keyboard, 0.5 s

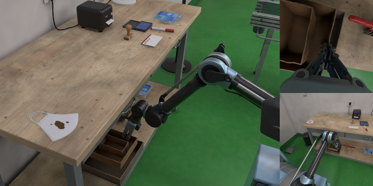R -41 1229 1234, -30 95 13, 42 0 91, 2. Camera 1345, 2 59 80, 100 -3 0

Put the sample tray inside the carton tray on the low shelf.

> a8 f56 w5 x2
